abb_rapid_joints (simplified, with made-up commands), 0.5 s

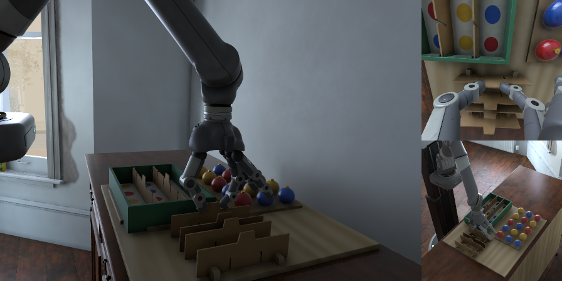R joints 25 34 -2 106 -10 47 -42, 533 -242 1036, 0 0 -100, 100 1 0, 29, tips 0 -26 176, 30 124 157, 0 27 178, -30 124 157. Torso joints 904. Base. Camera 261 -821 1277, 40 90 -17, 91 -40 5
MoveAbsJ [25.2,34.0,-2.4,106.0,-10.0,46.6,-41.7], v10, fine, tool0;
g_MoveTo 29.4;
Set_thumb [0.0,-25.9,175.7];
Set_index [30.3,124.3,157.0];
Set_middle [0.0,26.8,178.2];
Set_ring [-30.3,124.3,157.0];
Set_torso [903.6];
Set_base [0.0,0.0,0.0];

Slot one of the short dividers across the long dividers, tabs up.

MoveAbsJ [25.2,32.3,-2.5,105.9,-10.7,48.7,-42.3], v40, fine, tool0;
g_MoveTo 10.5;
Set_thumb [0.0,-17.2,173.3];
Set_index [30.3,109.9,168.4];
Set_middle [0.0,12.3,174.4];
Set_ring [-30.3,109.8,168.4];
Set_base [0.2,0.0,0.0];
